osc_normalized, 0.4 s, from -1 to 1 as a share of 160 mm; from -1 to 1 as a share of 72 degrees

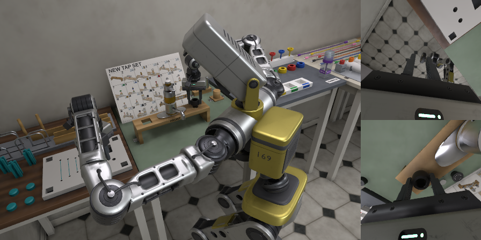R 403 -199 898, 0 0 -100, 85 53 0, 44. L 361 380 980, 0 0 -100, 12 -99 0, 28. Base. Camera -253 674 1535, 54 -62 -56, -78 -61 -8

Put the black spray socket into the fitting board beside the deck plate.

[0.002, 0.000, -0.096, 0.000, 0.000, 0.000, 0.29, 0.000, 0.000, 0.000, 0.000, 0.000, 0.000, 0.49, 0.000, 0.000, 0.000]
